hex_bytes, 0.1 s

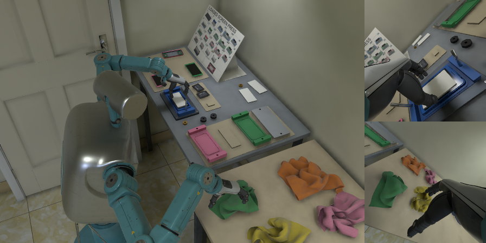R 134 1124 795, 0 100 0, 97 0 23, 96, tips 15 -12 123, 21 106 124, 4 106 125. L -46 1252 1567, -2 100 -1, -92 -2 -39, 60, tips 15 -9 124, 21 -84 126, 4 -84 125. Base. Camera 1318, -2 68 73, 100 2 0

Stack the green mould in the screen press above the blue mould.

8008008008008008000008008008008008008008008008008687B679D80080080051C80C8218008007EC8008007EC800800800800
